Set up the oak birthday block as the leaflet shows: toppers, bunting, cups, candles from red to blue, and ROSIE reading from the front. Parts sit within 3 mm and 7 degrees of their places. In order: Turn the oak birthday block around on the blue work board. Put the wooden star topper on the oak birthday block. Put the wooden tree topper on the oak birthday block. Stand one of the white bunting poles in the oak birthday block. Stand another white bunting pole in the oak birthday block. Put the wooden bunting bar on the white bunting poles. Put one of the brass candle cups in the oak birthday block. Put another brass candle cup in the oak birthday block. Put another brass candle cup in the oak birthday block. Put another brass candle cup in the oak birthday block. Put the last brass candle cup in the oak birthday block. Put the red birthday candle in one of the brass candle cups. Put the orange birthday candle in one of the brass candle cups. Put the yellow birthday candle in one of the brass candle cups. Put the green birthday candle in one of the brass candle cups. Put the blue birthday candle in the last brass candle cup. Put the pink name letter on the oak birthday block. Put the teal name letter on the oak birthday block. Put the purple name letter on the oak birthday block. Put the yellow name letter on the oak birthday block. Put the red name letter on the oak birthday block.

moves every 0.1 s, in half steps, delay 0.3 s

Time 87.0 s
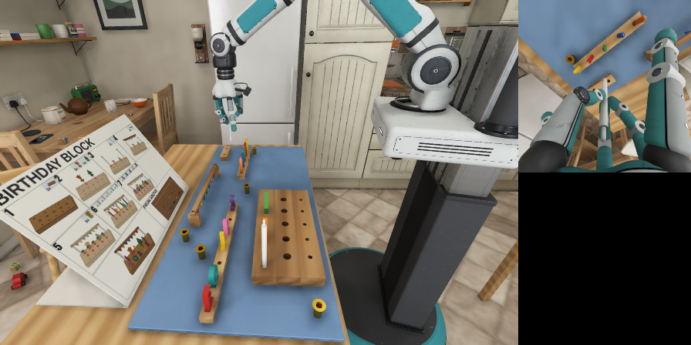C531 R474568469500600501400500508006t500489647i601467639m506509647r493509647l402469642e561456445

R552496387
R552502387
R552508387
R552518390
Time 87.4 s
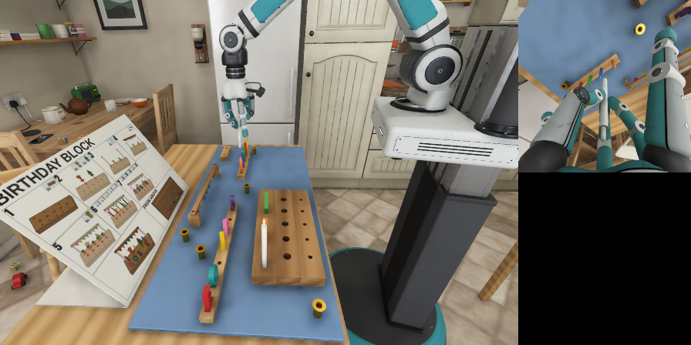C531 R485565445500600501400500507006t500489647i601467639m506509647r493509647l402469642e571447435

R551528391
R547538402498498501500
R541548417
R528550443
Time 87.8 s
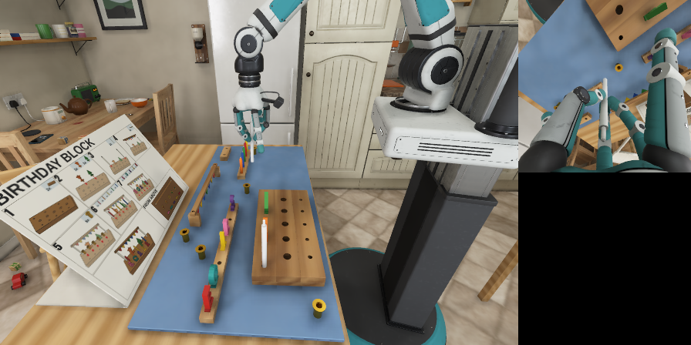C531 R496567420500600501400500507006t500489647i601467639m507509647r493509647l402469642e577443426

R516542472
R508528494
hold
R501500502
